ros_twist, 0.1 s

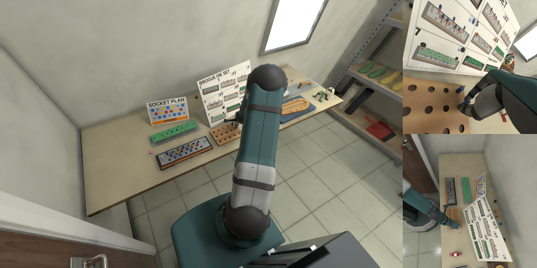R 546 -313 851, 2 -1 -100, 82 -57 2, 1, tips 15 34 124, 16 57 126, 6 44 74. Base. Head -23 52. Camera 10 143 1621, 57 -24 -79, -38 -92 0

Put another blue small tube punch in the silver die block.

twist: {linear: {x: -0.017, y: 0.082, z: 0.192}, angular: {x: -0.02, y: 0.01, z: 0.16}}
gripper: {position: 0.000}
thumb: {thumb_x: 0.000, thumb_y: 0.000, thumb_z: 0.000}
index: {index_x: 0.000, index_y: 0.000, index_z: 0.000}
middle: {middle_x: 0.000, middle_y: 0.000, middle_z: 0.000}
cmd_vel: {linear: {x: 0.000, y: 0.000}, angular: {z: 0.00}}
head: {pan: 0.00, tilt: 0.00}
